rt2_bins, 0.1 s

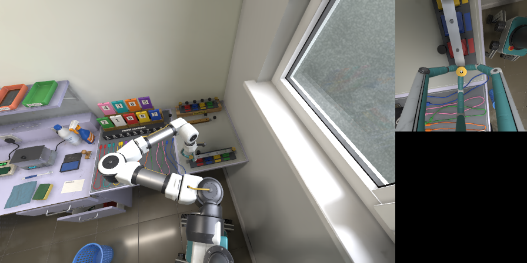R 169 -486 68, 0 0 -100, 39 92 0, 22, tips 0 -16 199, 15 9 199, -16 8 199. Base. Head -84 56. Camera 83 -80 996, 6 -55 -83, -99 -11 0

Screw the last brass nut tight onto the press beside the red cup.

0 128 128 128 128 128 144 243 128 125 129 132 130 129 124 130 129 128 128 128 128 128
